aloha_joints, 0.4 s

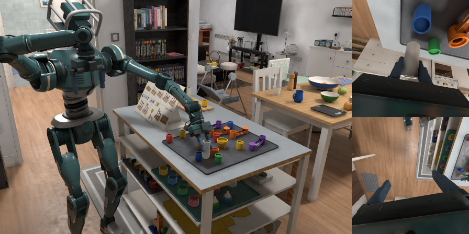R joints 130 39 -106 93 -59 98 -128, 443 -187 431, 0 0 -100, 0 100 0, 110. L joints 70 26 -78 47 69 -41 10, 729 236 107, 61 -15 -78, 23 97 0, 35. Torso joints 473. Base. Camera 1491 -793 779, -64 67 -38, 73 69 1
[1.214, 0.459, -1.368, 0.813, 1.208, -0.712, 0.170, 0.32, 2.267, 0.683, -1.855, 1.629, -1.032, 1.715, -2.233, 1.00, 0.473, 0.000, 0.000, 0.000]

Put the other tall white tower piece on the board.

[1.230, 0.761, -1.378, 1.118, 1.216, -0.852, 0.370, 0.22, 2.267, 0.683, -1.855, 1.630, -1.033, 1.714, -2.233, 1.00, 0.473, 0.000, 0.000, 0.000]
